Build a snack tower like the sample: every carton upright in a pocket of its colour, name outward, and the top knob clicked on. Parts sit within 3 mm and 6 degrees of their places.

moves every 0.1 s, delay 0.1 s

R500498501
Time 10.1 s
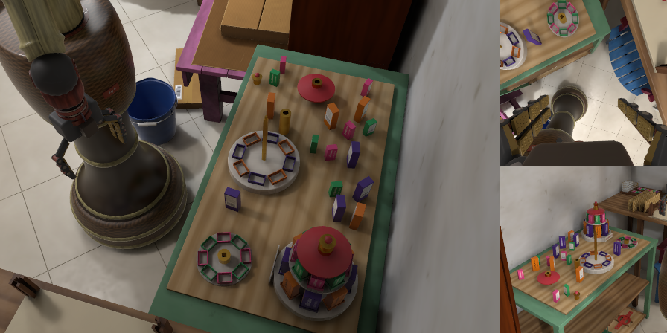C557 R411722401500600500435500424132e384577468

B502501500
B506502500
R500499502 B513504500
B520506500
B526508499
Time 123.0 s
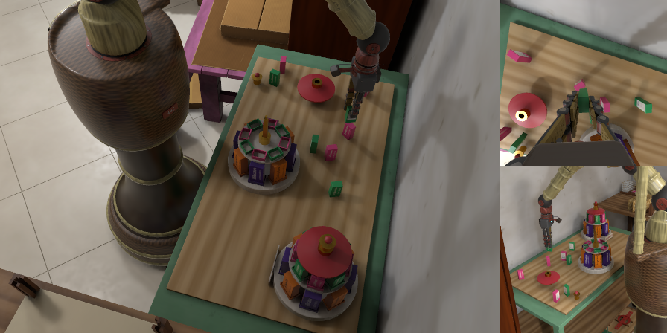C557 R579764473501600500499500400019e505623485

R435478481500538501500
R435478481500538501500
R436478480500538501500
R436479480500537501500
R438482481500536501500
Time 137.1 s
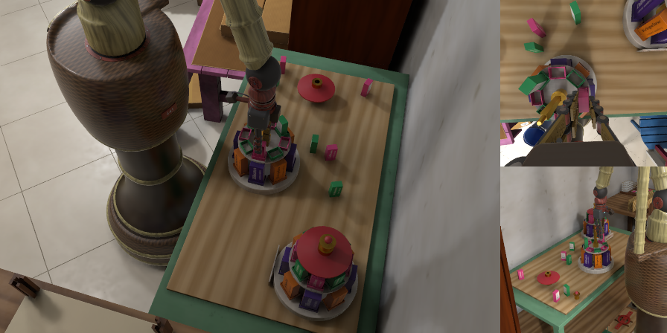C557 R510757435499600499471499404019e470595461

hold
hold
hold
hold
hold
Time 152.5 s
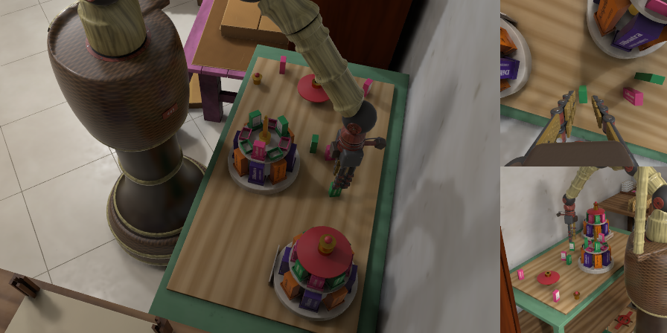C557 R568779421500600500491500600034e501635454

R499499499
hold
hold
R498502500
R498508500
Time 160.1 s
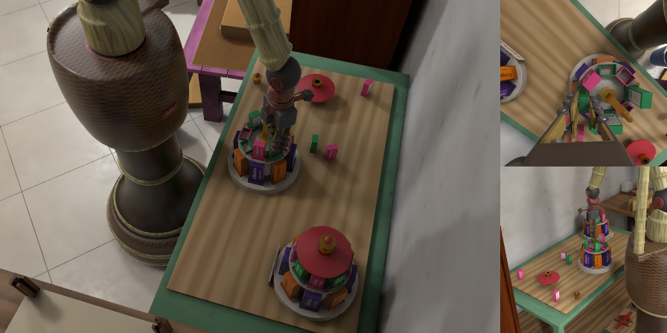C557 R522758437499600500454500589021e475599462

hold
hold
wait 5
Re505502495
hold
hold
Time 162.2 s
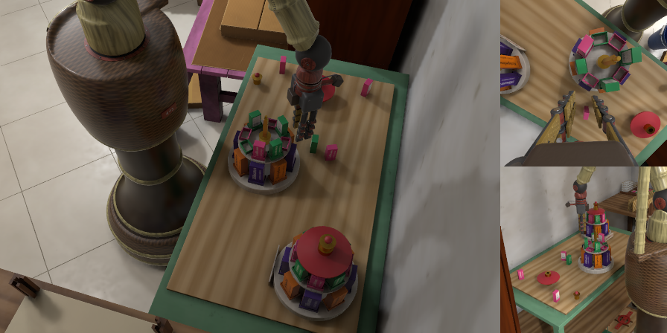C557 R542751444499600500469500595034e482599469

R546549518500511498500
R543547518500511498500
R534541515500509498500
R524532511500506498500
R512518504500503498500
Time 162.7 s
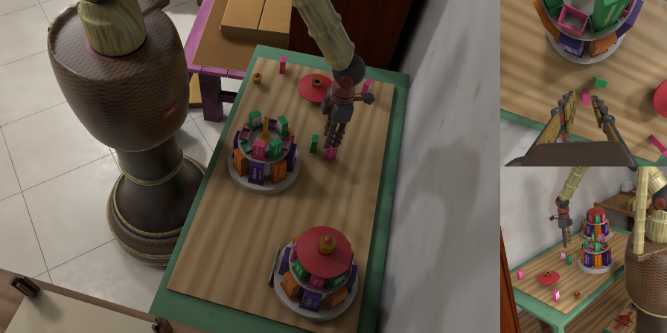C557 R565774453498600500487500599034e501623472

R503507501
hold
hold
R499499500
hold
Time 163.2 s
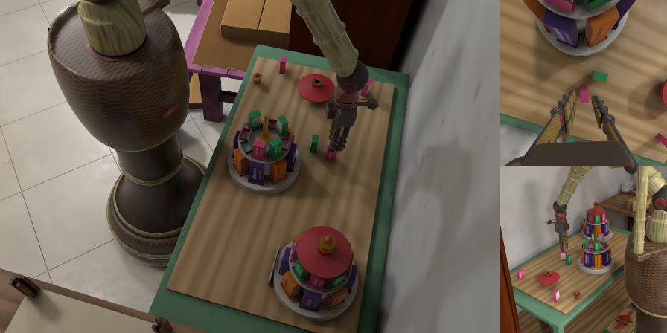C557 R568779455500600500490500599034e504629472

R500499500
hold
R499498500
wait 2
R498503500
R498508501
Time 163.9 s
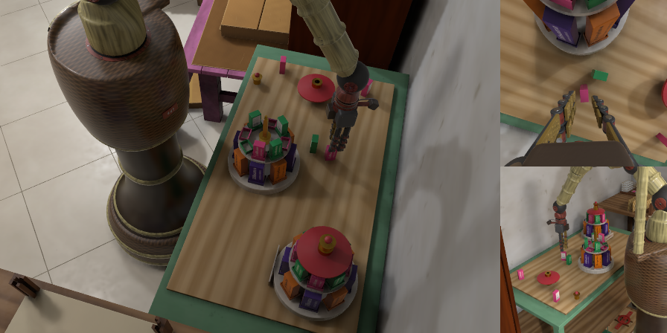C557 R569780455500600500490500599034e504629472

R497518501500499500500
R497522501
R497521501500499500500
R499513500500499499500
R499504500
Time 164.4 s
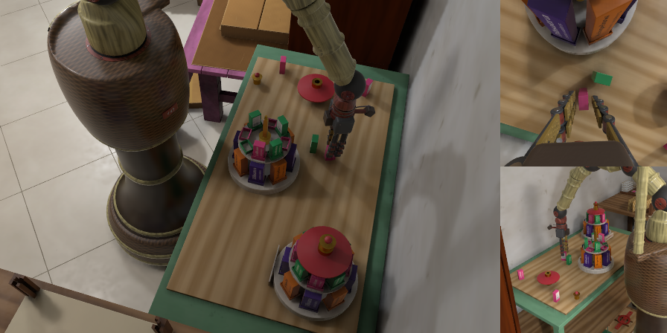C557 R568789455499600500489500599034e506636472

hold
hold
R498498500500500500483
hold
hold
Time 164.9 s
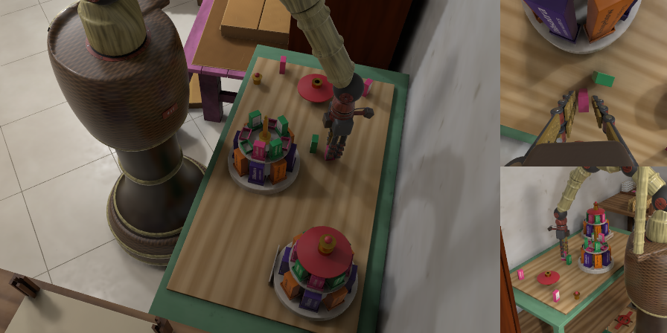C557 R568790455500600500488500599034e507637472

hold
R499498500
hold
hold
hold
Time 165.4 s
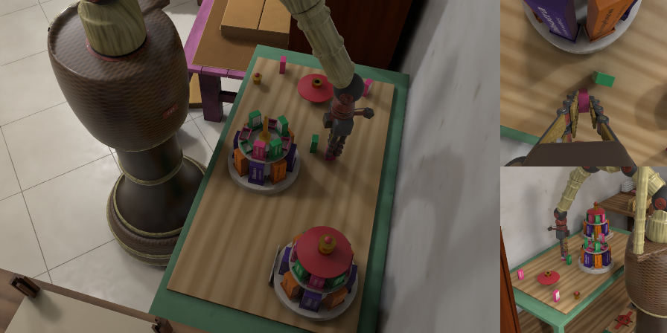C557 R568790455500600500488500599019e507637472

hold
hold
R498497500
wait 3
R498497500
R498493499
R495482495500496500500
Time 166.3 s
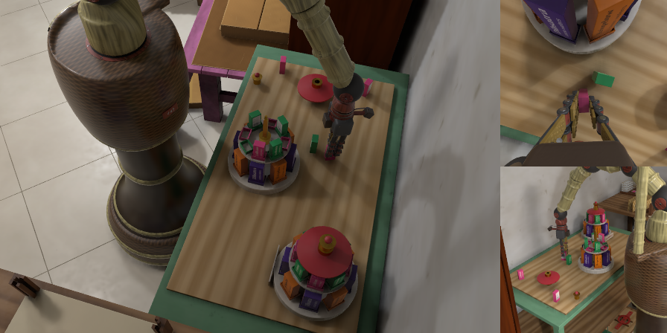C557 R568790455500600500488500599019e506637472

R491470490500492500500
R483457482500484500500
R474449477500477500500
R466444475500471500500
R462444478500467501500
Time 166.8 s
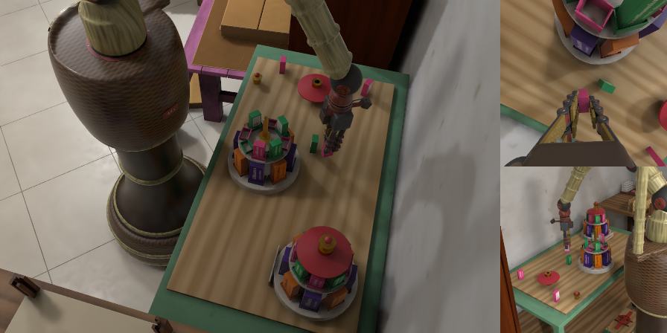C557 R562775449501600500468500595019e499623469

R459444483500465501500
R457445490500465501500
R454447498500465501500
R454451504500466502500
R459463509500471502500
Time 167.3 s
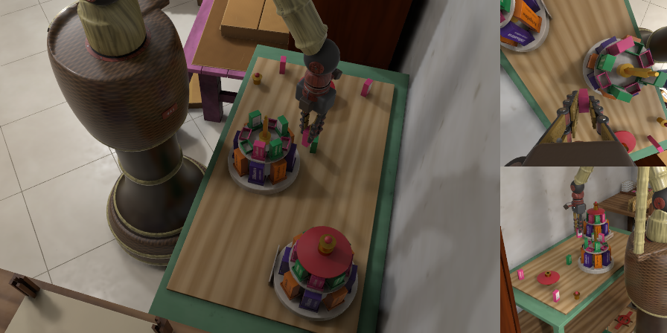C557 R542748442501600500421501562019e480597468

R467477510500477502500
R479490507500485501500
R490496503500493501500
hold
hold
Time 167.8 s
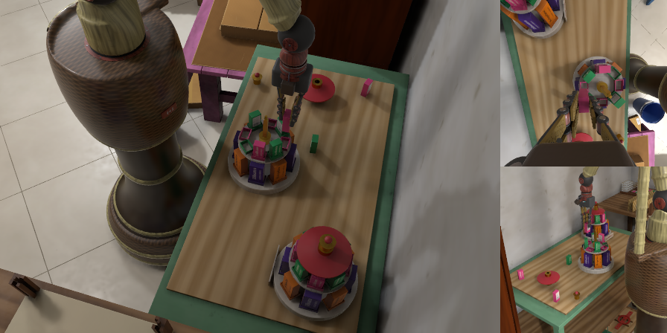C557 R529737445501600499405501531019e468587472

hold
hold
hold
hold
R499502500
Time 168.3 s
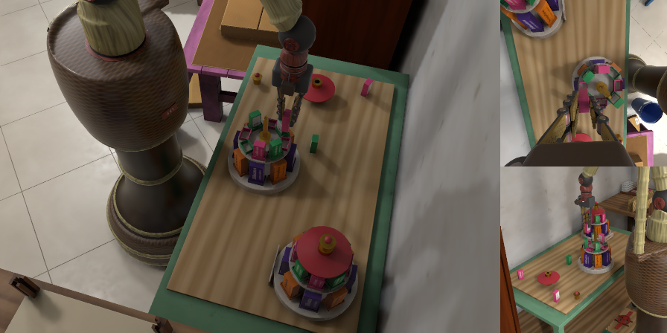C557 R529738445500600499405500531019e468587473

R499508500500499500500
R498521501
R497531501500499500500
R497533501500499500500
R499526500
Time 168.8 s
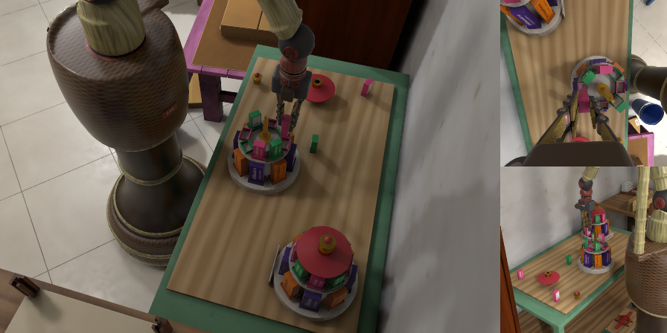C557 R528745446499600499405499530019e473591471

R498515500
R498507500
hold
hold
hold
